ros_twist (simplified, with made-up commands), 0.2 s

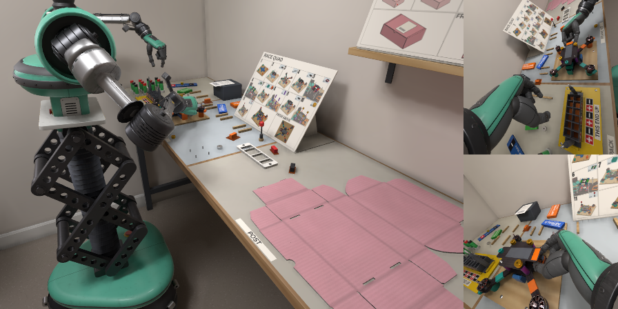R 392 45 58, -2 84 -54, 100 3 1, 6, tips 15 32 124, 15 62 125, 7 45 62, -10 42 56, -22 41 51. L 384 354 185, 0 0 -100, -64 77 -1, 21, tips 15 -22 125, 16 -72 125, 6 -44 75, -10 -40 66, -21 -39 60. Base. Camera 2 -1163 494, 40 79 -47, 89 -46 -1

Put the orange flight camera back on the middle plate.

right_twist: {linear: {x: 0.000, y: -0.005, z: -0.012}, angular: {x: 0.00, y: 0.00, z: 0.00}}
right_gripper: {position: 0.000}
right_thumb: {thumb_x: 0.000, thumb_y: 0.000, thumb_z: 0.000}
right_index: {index_x: 0.000, index_y: 0.000, index_z: 0.000}
right_middle: {middle_x: 0.000, middle_y: 0.000, middle_z: 0.000}
right_ring: {ring_x: 0.000, ring_y: 0.000, ring_z: 0.000}
right_little: {little_x: 0.000, little_y: 0.000, little_z: 0.000}
left_twist: {linear: {x: 0.000, y: 0.000, z: 0.000}, angular: {x: 0.00, y: 0.00, z: 0.00}}
left_gripper: {position: 0.021}
left_thumb: {thumb_x: 0.000, thumb_y: 0.000, thumb_z: 0.000}
left_index: {index_x: 0.000, index_y: 0.000, index_z: 0.000}
left_middle: {middle_x: 0.000, middle_y: 0.000, middle_z: 0.000}
left_ring: {ring_x: 0.000, ring_y: 0.000, ring_z: 0.000}
left_little: {little_x: 0.000, little_y: 0.000, little_z: 0.000}
cmd_vel: {linear: {x: 0.000, y: 0.000}, angular: {z: 0.00}}
